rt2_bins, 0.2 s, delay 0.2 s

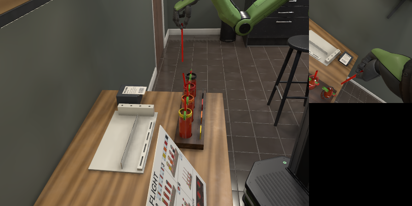R 597 -270 1231, -1 -4 -100, 94 -34 0, 0, tips 16 40 125, 24 53 126, 6 56 126, -10 40 64. Base. Camera 984 944 1644, -16 -82 -55, -97 22 -6

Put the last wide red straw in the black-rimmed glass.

0 128 127 128 128 128 128 255 128 128 128 128 128 128 128 128 128 128 128 128 120 128 131
